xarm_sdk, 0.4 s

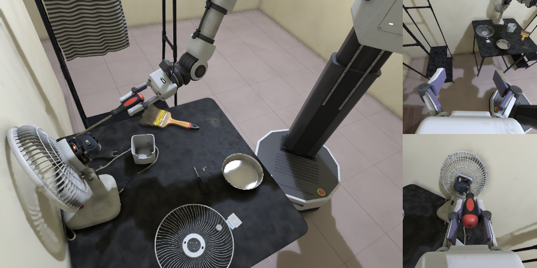R 649 -735 1050, 81 -54 -22, -44 -81 38, 25. L 545 274 1194, 51 -69 -51, -81 -59 -2, 96. Camera 1069 -445 1533, -63 -12 -77, -30 95 10
right.set_servo_cartesian([649.4, -734.5, 1050.4, 119.7, -64.1, 29.2])
right.set_gripper_position(221)
left.set_servo_cartesian([544.9, 274.0, 1194.1, -177.7, -59.2, -56.1])
left.set_gripper_position(850)

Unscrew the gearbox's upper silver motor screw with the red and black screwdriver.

right.set_servo_cartesian([652.8, -735.9, 1050.8, 108.8, -48.3, 41.9])
right.set_gripper_position(6)
left.set_servo_cartesian([545.5, 273.7, 1194.0, -177.7, -59.2, -56.2])
